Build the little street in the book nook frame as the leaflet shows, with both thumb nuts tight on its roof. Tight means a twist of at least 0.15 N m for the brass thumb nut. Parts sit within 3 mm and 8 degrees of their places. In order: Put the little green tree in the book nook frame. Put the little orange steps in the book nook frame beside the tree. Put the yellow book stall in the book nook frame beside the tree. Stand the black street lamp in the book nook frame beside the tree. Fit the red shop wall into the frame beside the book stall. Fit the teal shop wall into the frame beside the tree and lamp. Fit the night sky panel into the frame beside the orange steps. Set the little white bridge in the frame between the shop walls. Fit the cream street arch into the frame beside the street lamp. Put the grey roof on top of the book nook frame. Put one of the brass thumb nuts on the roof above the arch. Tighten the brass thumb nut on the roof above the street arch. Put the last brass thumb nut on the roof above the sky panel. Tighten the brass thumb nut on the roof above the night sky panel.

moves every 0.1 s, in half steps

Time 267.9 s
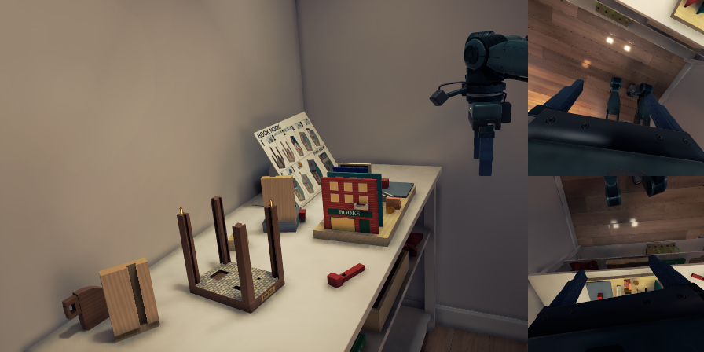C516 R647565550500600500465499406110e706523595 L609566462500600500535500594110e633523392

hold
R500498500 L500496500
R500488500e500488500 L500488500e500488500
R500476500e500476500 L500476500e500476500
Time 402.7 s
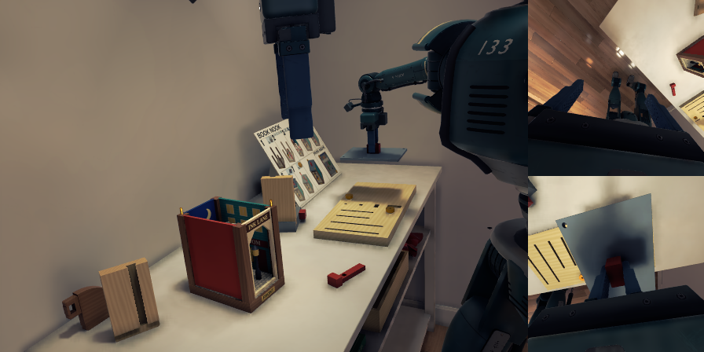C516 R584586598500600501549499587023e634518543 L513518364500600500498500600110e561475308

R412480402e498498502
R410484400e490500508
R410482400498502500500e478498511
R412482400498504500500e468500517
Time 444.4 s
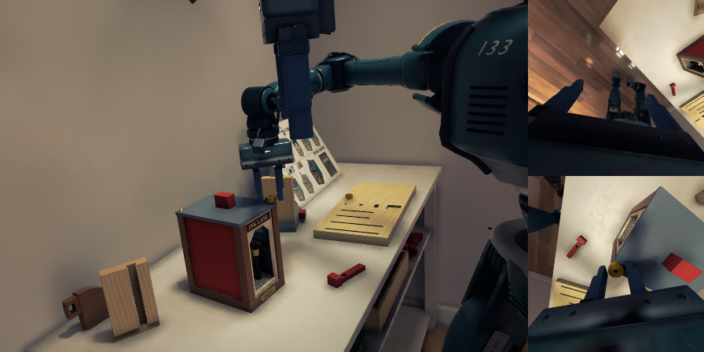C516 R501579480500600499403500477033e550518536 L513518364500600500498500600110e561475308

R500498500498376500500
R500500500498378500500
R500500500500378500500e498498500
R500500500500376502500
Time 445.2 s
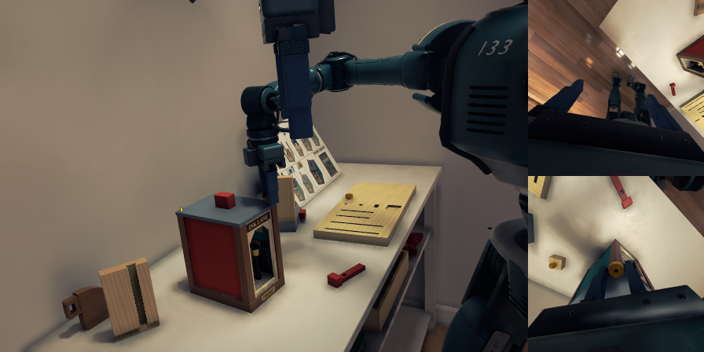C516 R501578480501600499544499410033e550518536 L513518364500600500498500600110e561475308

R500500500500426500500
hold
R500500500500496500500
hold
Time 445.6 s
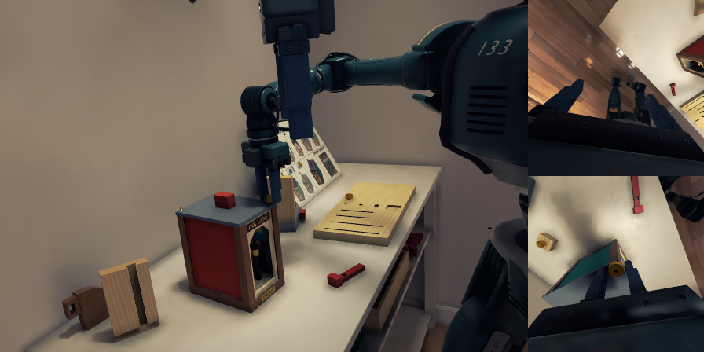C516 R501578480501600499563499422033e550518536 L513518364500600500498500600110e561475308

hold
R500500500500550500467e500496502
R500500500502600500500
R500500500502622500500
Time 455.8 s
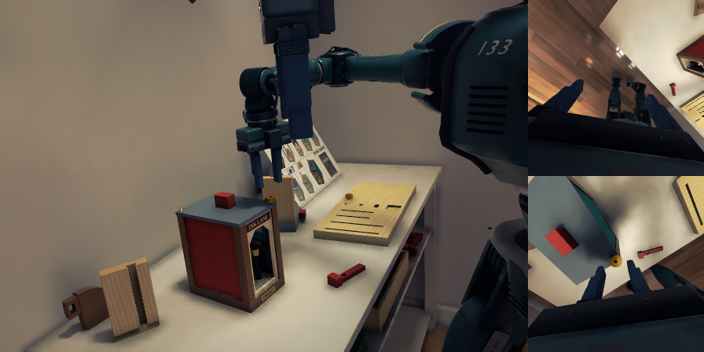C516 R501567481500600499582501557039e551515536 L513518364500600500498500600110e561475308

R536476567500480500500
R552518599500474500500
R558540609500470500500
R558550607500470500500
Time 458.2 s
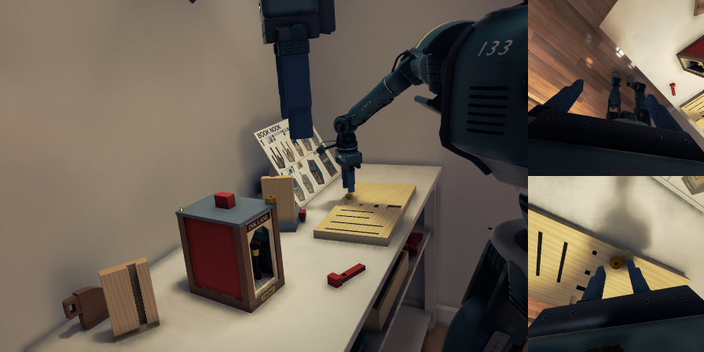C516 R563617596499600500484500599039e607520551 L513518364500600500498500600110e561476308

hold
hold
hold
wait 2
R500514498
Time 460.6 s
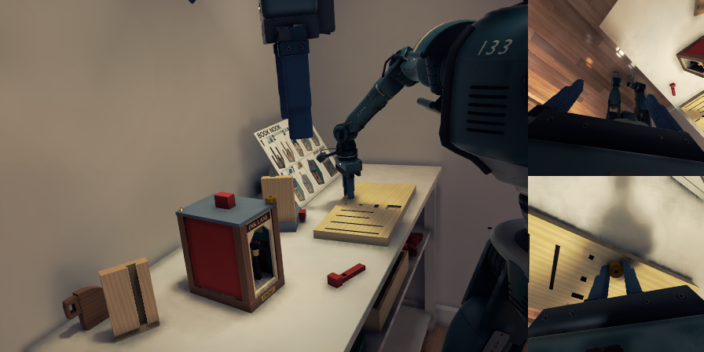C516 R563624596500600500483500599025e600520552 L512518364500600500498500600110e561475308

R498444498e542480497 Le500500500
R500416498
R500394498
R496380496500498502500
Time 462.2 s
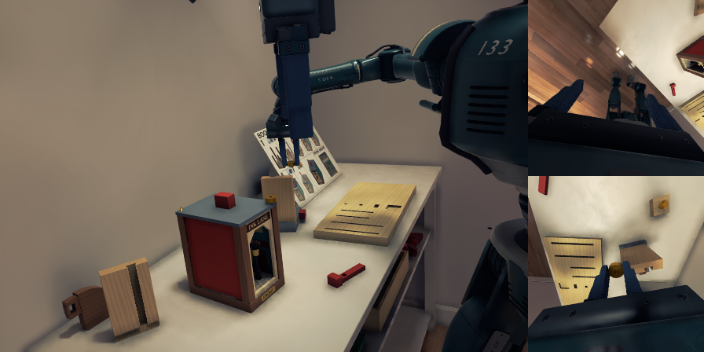C516 R514578546500600500401500516025e591518552 L513518364500600500498500600110e561475308

R408484408500434500500
R410486408500434500500
R410484406498434500500
R410486408500434500500e399506458
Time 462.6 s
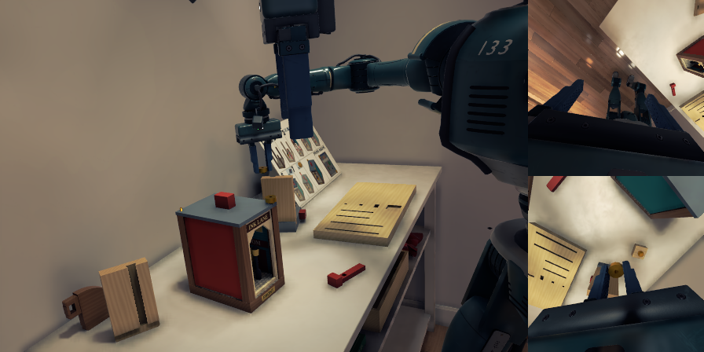C516 R494575527501600499405501467025e569522546 L513518364500600500498500600110e561475308

R408486408500434500500e397494448
R408484408500434502500e401490440
R408484408500434502500
R408484408500432500500
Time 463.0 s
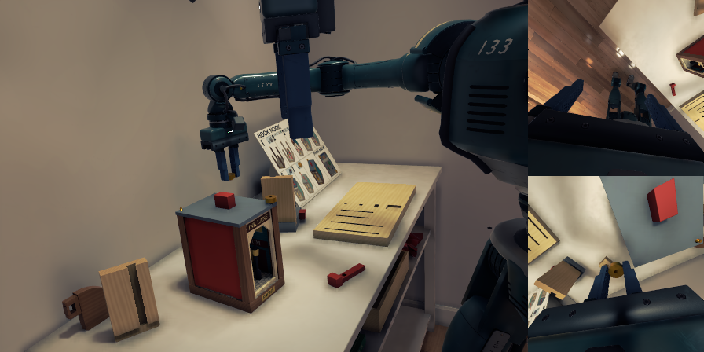C516 R475572507501600499432500427025e548521534 L513518364500600500498500600110e561475308

R410484408500432500500
R408484408500434502500
R412486412500436502500
R420486420502442502500
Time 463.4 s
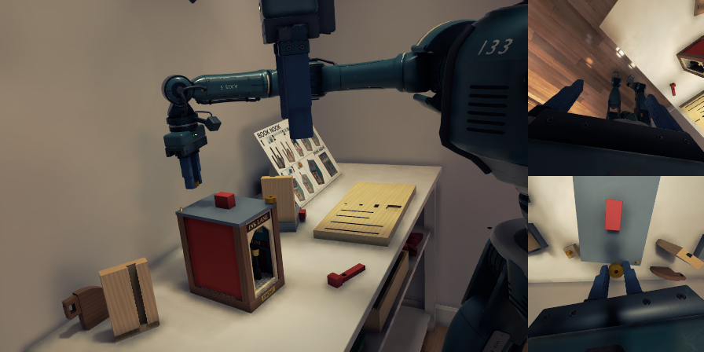C516 R458569490502600499468500405025e529519511 L513518364500600500498500600110e561475308

R439498441502456502500
R469518469500476502500
R488526492
R496520500500498500500
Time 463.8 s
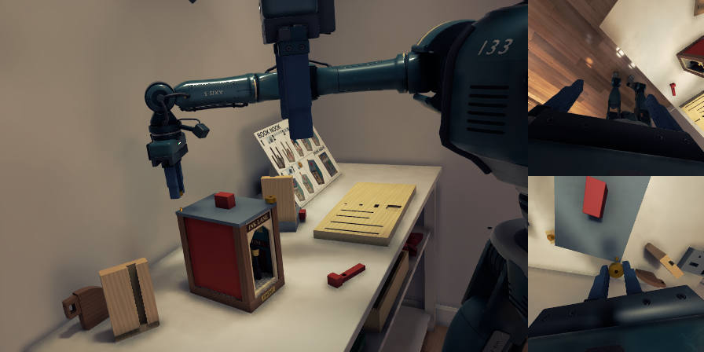C516 R450572482501600500489500401025e523519496 L513518364500600500498500600110e561475308

hold
hold
hold
R500502502
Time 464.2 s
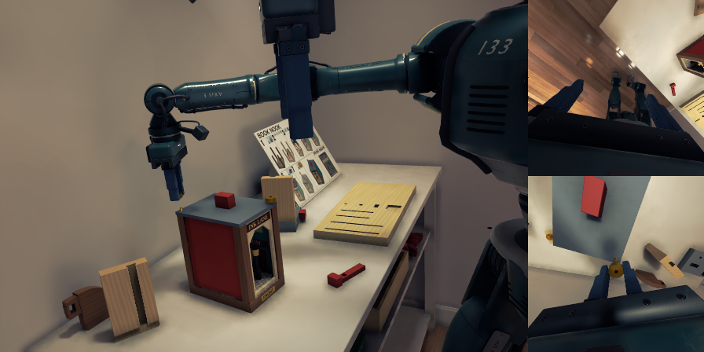C516 R449572482501600500489500401025e523519495 L513518364500600500498500600110e561475308

hold
hold
hold
R504506498
R508514498498500500500
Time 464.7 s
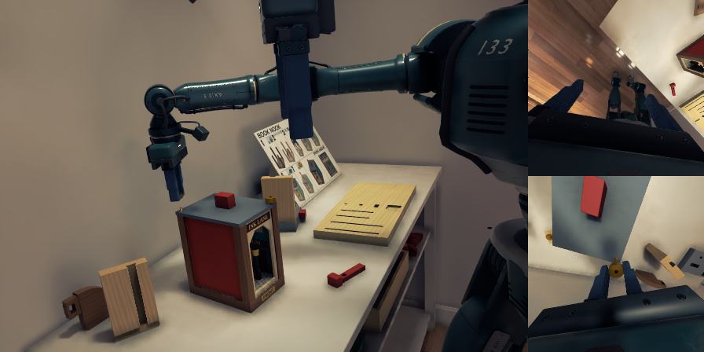C516 R450573482501600500489500401025e523519495 L513518364500600500498500600110e561475308

R508516500
R504514500
R500510500
R500508500
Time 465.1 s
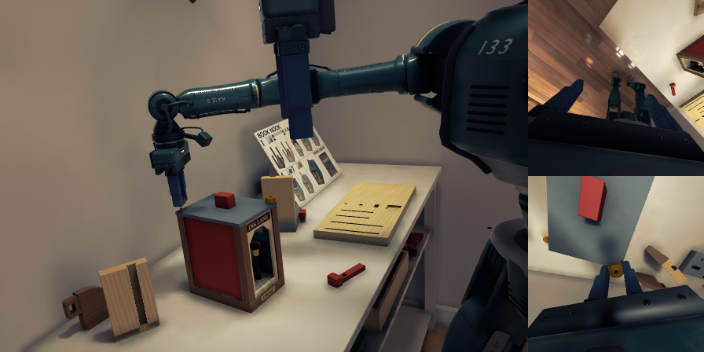C516 R451576482501600499489499401025e523521497 L513518364500600500498500600110e561475308

R500508500
R500510500
R500512500
R500510500
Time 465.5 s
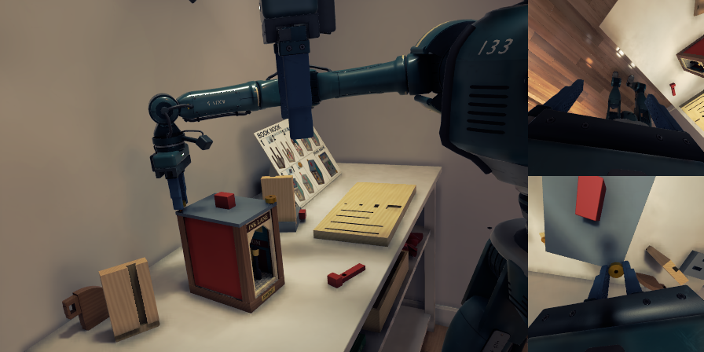C516 R451578482501600499489499401025e523522497 L513518364500600500498500600110e561475308

R500506502
hold
hold
hold
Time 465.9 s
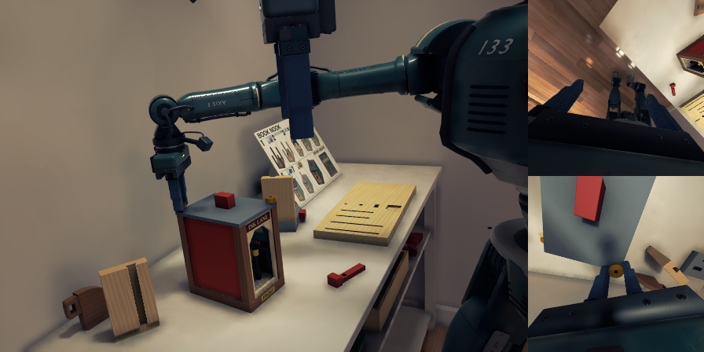C516 R451578482501600499489499401025e523522497 L513518364500600500498500600110e561475308

hold
R500504502500548500500
R500504502500596500500
R500504502500618500500
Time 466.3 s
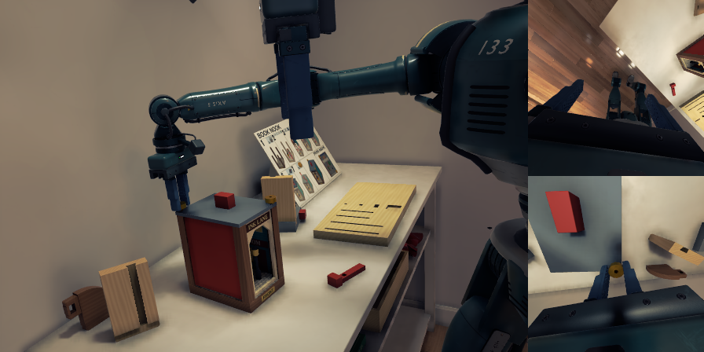C516 R451578481501600499448500414025e524522497 L513518364500600500498500600110e561475308

R500504502500622500500
R500504502500622498500
R502504502500622498500
R502504502502622500500
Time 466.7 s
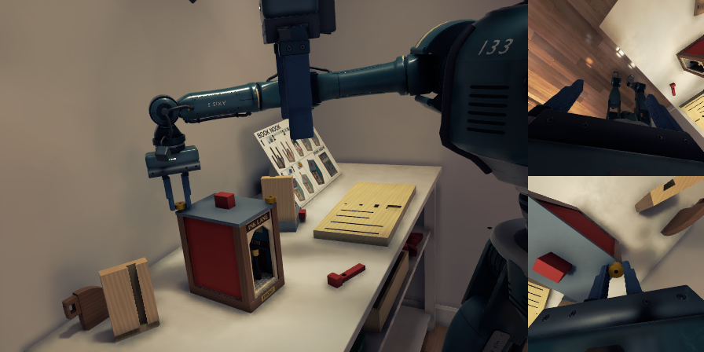C516 R450578481501600498401500485025e524523497 L513518364500600500498500600110e561475308

R502504504502622498500
R502504504500622498500
R502504504502622498500
R504504502502620498500
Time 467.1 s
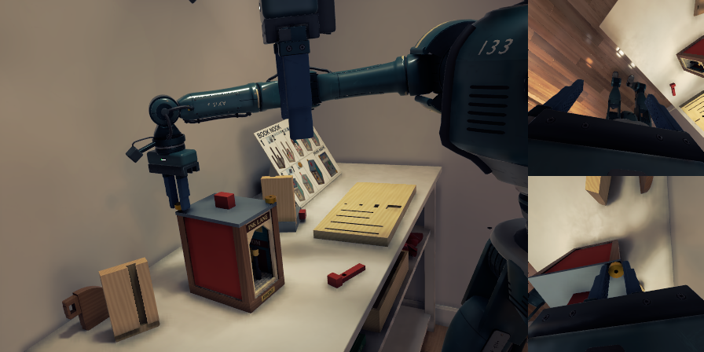C516 R450578481500600499425501566025e524523497 L513518364500600500498500600110e561475308

R504504502500620498500
R504504502500622498500
R504504502500622498500
R504504502500622498500
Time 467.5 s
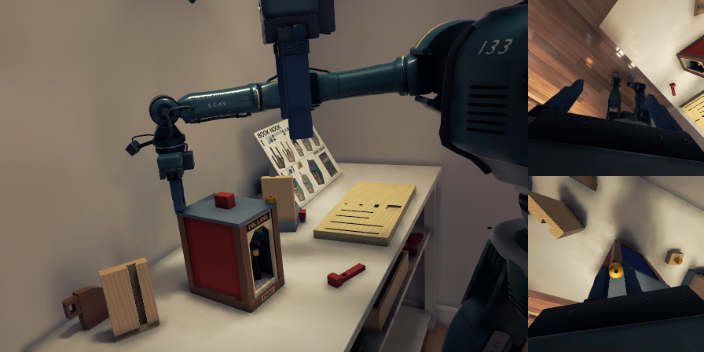C516 R450578482500600499492501600025e524523497 L512518364500600500498500600110e561475308

R504504502500622498500
R504504500500620498500
R504504500500620498500
R504504500500622498500
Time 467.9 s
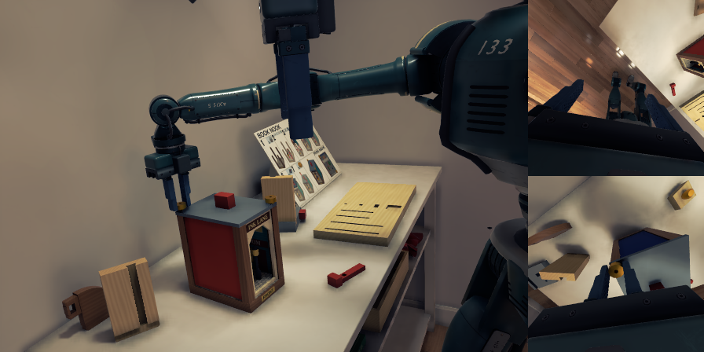C516 R450578482500600500578500562025e524523497 L513518364500600500498500600110e561475308

R504504500500622498500
R504504500500622498500
R504504498500622498500
R502504498500620498500
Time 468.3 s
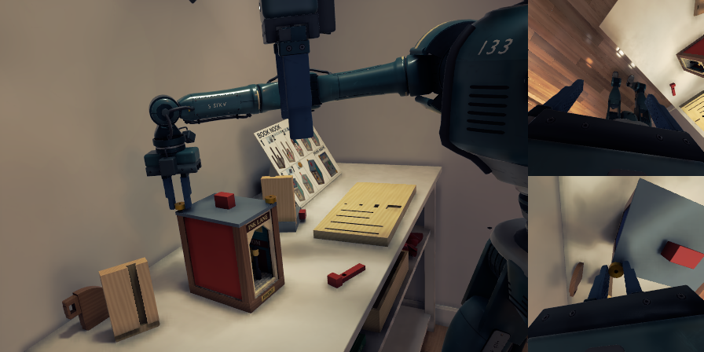C516 R450578482500600500598499479025e524524497 L513518364500600500498500600110e561475308

R502504498500620498500
R502504498500620500500
R502504498500614500500
R500504500498572498500
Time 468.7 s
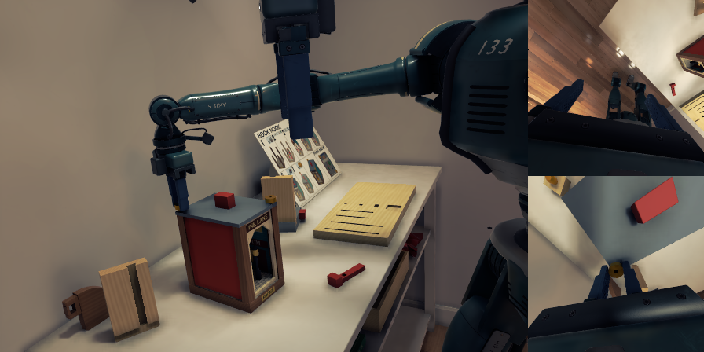C516 R451579482501600500552499415025e524524497 L513518364500600500498500600110e561475308

R500504500500528500500
R500504500500506500500
hold
R500504500500492500510
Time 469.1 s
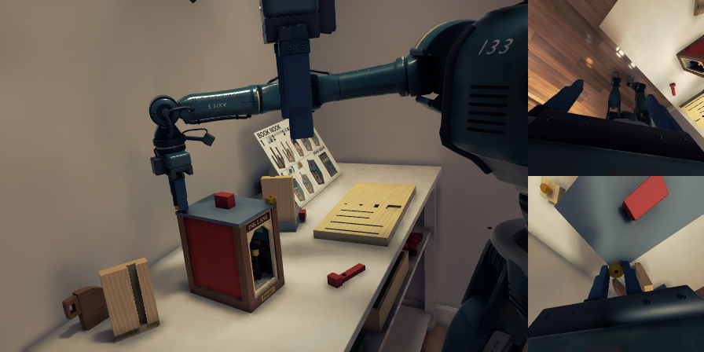C516 R451579482501600499548499412025e524524497 L513518364500600500498500600110e561475308

R500504500500450500508
R500504500500406500500
R500500500498384500500
R500498500498378500500
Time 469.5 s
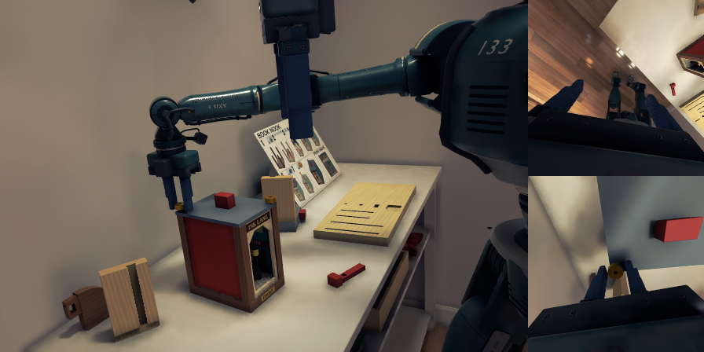C516 R451579482501600499592499461033e524524497 L513518364500600500498500600110e561475308

R500498500500376500500
R500500500500376500500
R500500500500378500500
R500500500500378500500
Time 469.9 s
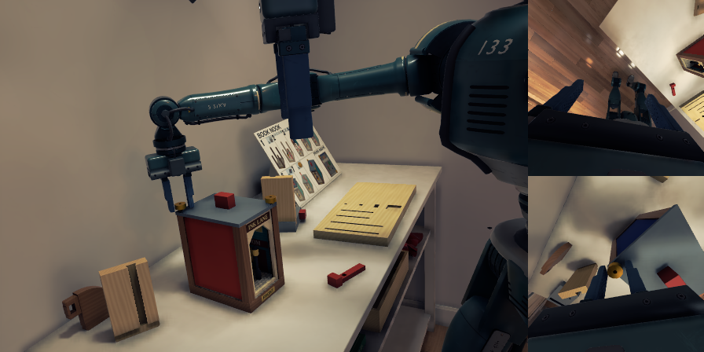C516 R451579482501600499588499548033e524524497 L513518364500600500498500600110e561475308

R500500500500378500500
R500500500498376500500
R500500500498376500500
R500500500500378500500
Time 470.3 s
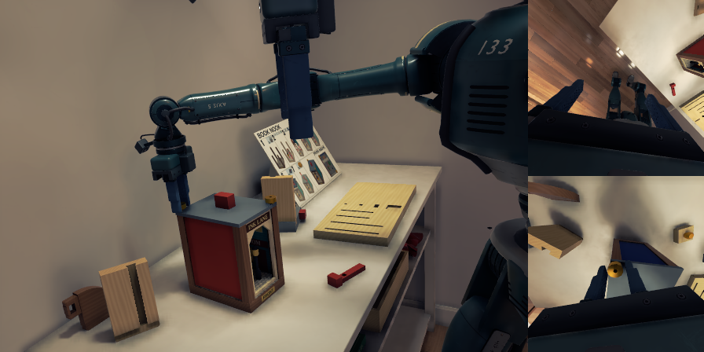C516 R451579482501600499517501599033e524523497 L513518364500600500498500600110e561475308

R500500500500378502500
R500500500498376500500
R500500502498376500500
R500500498500378500500
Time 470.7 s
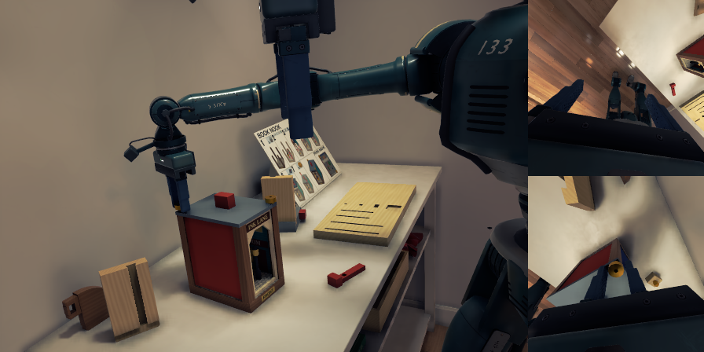C516 R451579482501600499434501575033e524523498 L513518364500600500498500600110e561475308

R500500500500378500500
R500500500500378500500
R500500500498378500500
R500500500498376500500
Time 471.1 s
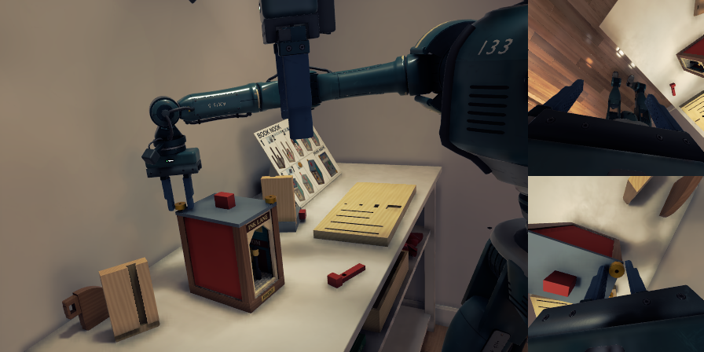C516 R451579482501600499400501507033e524523497 L513518364500600500498500600110e561475308

R500500500500376500500
R500500500500378500500
R500500500500378500500
R500500500498378500500
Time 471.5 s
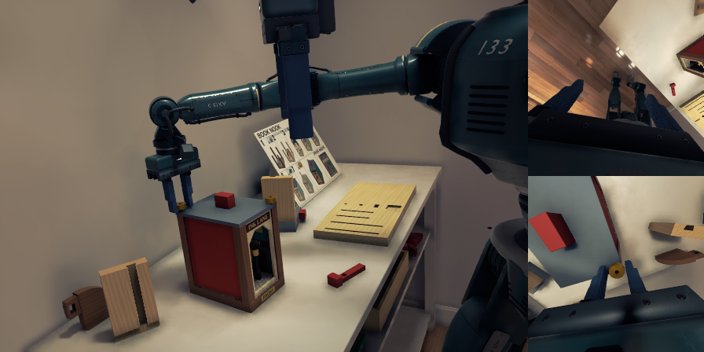C516 R451579482501600499441500419033e524522497 L513518364500600500498500600110e561475308

R500500500498376500500
R500500500500384500500
R500500500500428500500
R500500500500472500500
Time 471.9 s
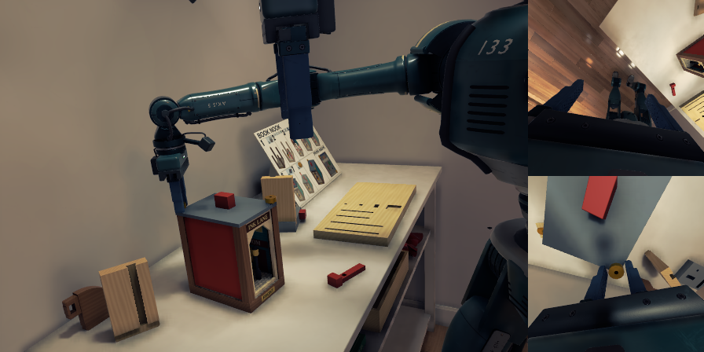C516 R451579482501600499503499400033e524522497 L513518364500600500498500600110e561475308

hold
hold
R500500500500550500467
R500500500500600500500
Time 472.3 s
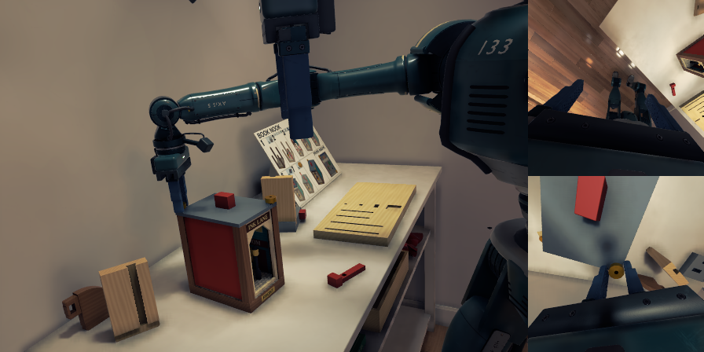C516 R451579482501600499481499402025e524522497 L513518364500600500498500600110e561475308

R500500500502622500500
R500500502502624500500
R500500502500624500500
R500500502500624500500
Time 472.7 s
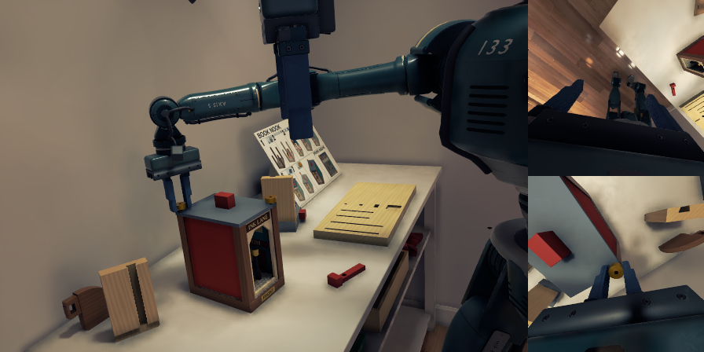C516 R451579481501600499411500454024e524522497 L513518364500600500498500600110e561475308

R500500502500624498500
R502502502500622498500
R502502504502622498500
R502502504502624498500
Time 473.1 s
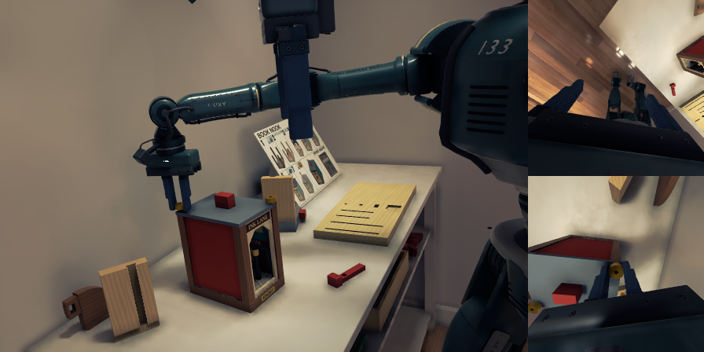C516 R450579481501600499408501540024e524523497 L512518364500600500498500600110e561475308

R502502504502624498500
R504502502500624498500
R504502502502624498500
R504502502502622498500
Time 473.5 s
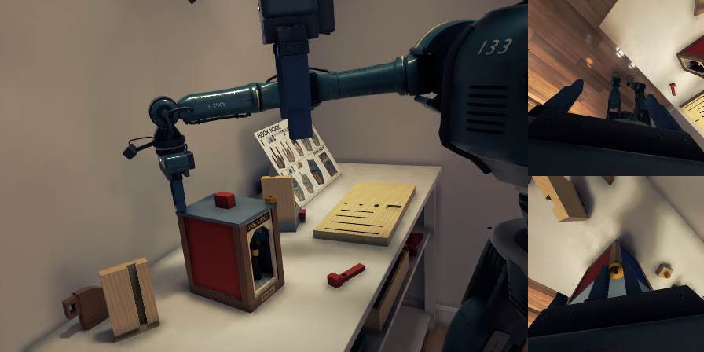C516 R450579482500600499475501597024e524523497 L512518364500600500498500600110e561475308

R504502500500622498500
R504500500500624498500
R504500500500624498500
R504500498500622498500
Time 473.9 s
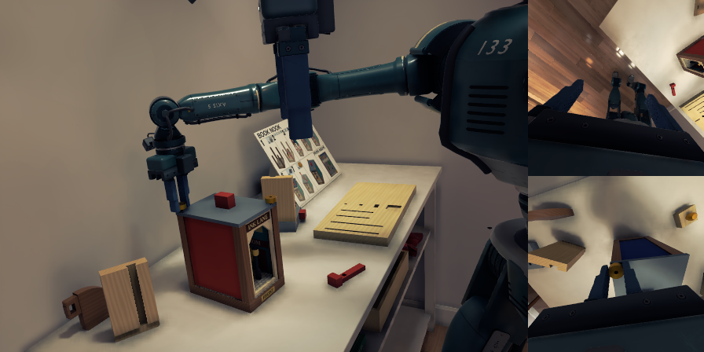C516 R450579482500600499551501586024e524523497 L512518364500600500498500600110e561475308

R504500498500622498500
R504500498500622498500
R504500498500624498500
R504500496500624498500
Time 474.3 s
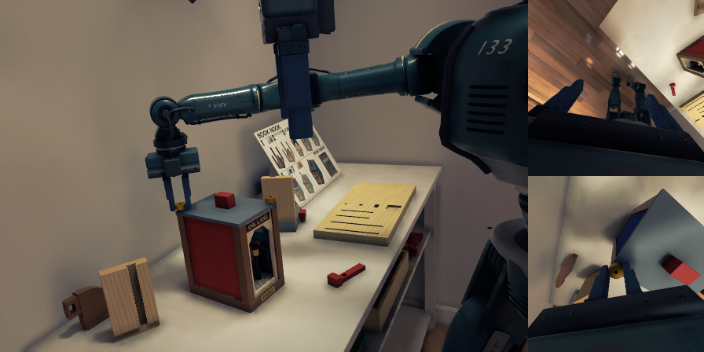C516 R450579482500600499600500503024e524523498 L512518364500600500498500600110e561475308

R502500496500624498500
R502500496500622498500
R502500496500622498500
R500500496500614500500
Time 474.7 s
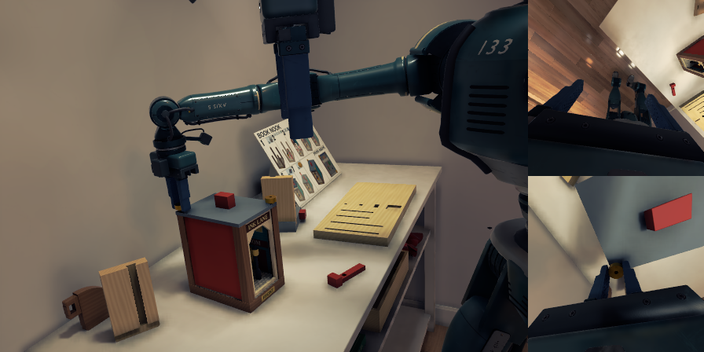C516 R451579482501600500565499424024e524524497 L513518364500600500498500600110e561475308

R500500498500574500500
R500500498
hold
R500500498498500500500
hold
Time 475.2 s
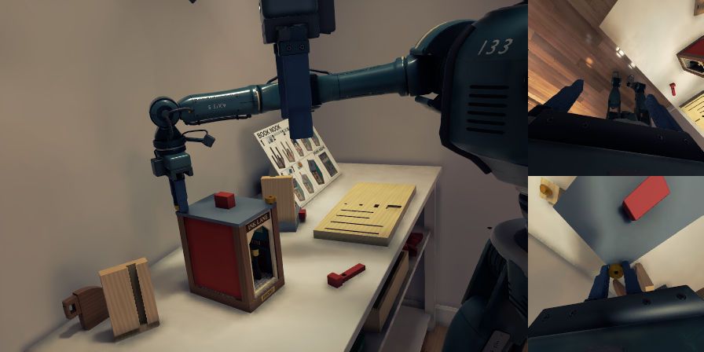C516 R451579482501600500547499412024e524524497 L513518364500600500498500600110e561475308

R500500498500492500510
R500500498498450500509
R500500500498404500500
R500500502500382500500
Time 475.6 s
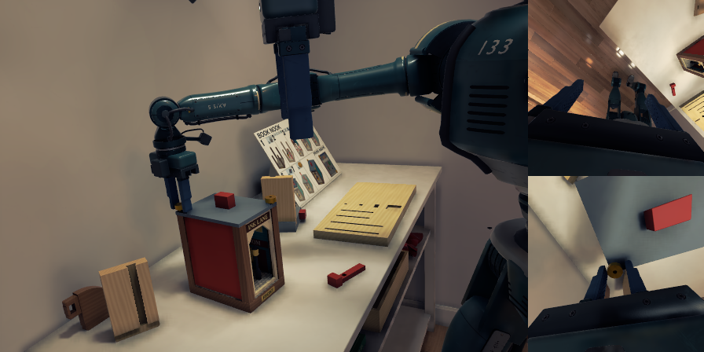C516 R451579482501600499581499442033e524524497 L513518364500600500498500600110e561475308

R500500502500378500500
R500500500500378500500
R500500500498376500500
R500500500498376500500
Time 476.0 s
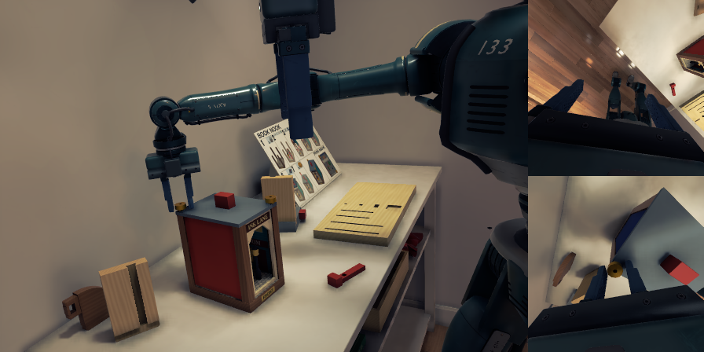C516 R451579482501600499596499528033e524523497 L513518364500600500498500600110e561475308

R500500502500378500500
R500500500500378502500
R500500500500378500500
R500500500500376500500
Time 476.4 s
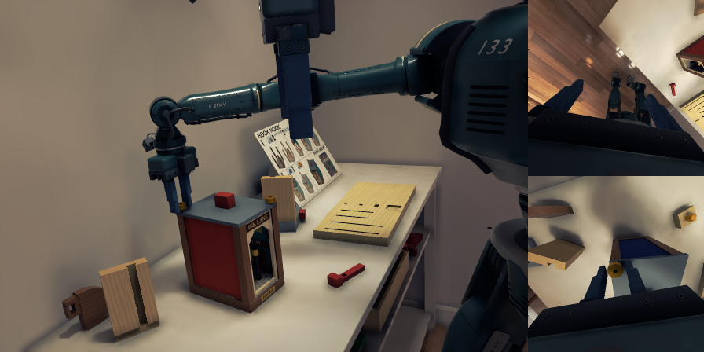C516 R451579482501600499539500592033e524523498 L513518364500600500498500600110e561475308

R500500500498376500500
R500500500498378500500
R500500500500378500500
R500500500500376500500
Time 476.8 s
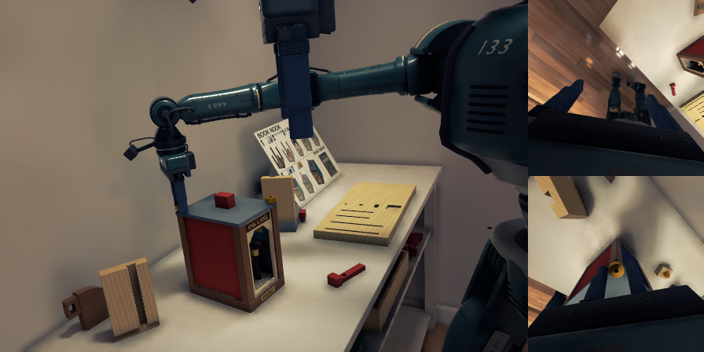C516 R451579482501600499452501588033e524523497 L513518364500600500498500600110e561475308

R500500500500376500500
R500500500498378500500
R500500500498378500500
R500500500498376500500
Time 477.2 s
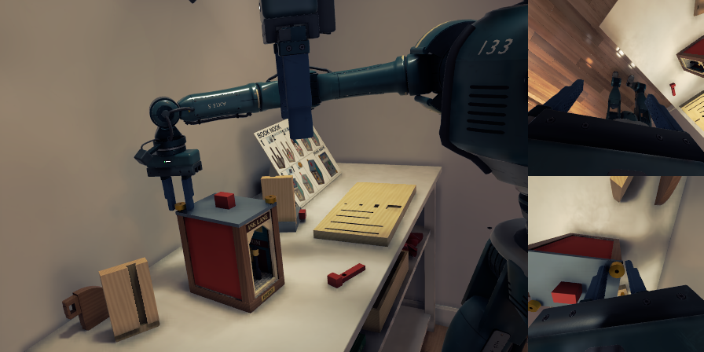C516 R451579482501600499402501517033e524523497 L513518364500600500498500600110e561475308

R500500500500376500500
R500500500500378500500
R500500500498378500500
R500500500498378500500
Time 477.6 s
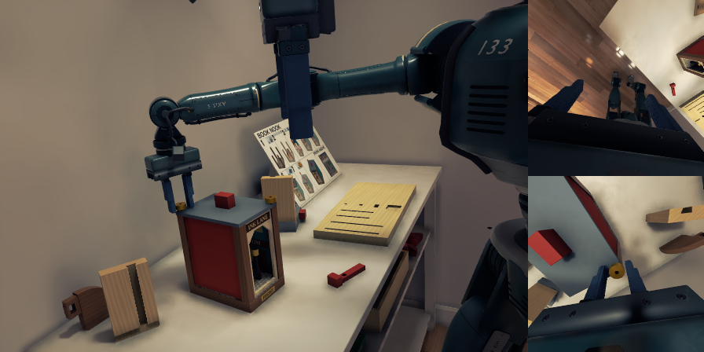C516 R451579482502600499418501443033e524522497 L513518364500600500498500600110e561475308

R500500500500376500500
R500500500500376500500
R500500500498386500500
R500500500498426500500
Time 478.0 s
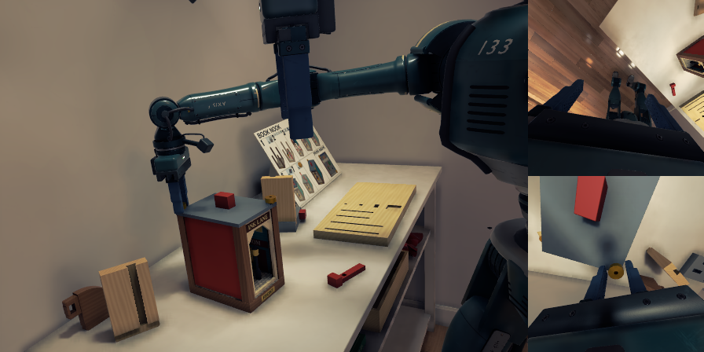C516 R451579482502600499499499400033e523522497 L513518364500600500498500600110e561475308

hold
hold
hold
R500500500502550500467
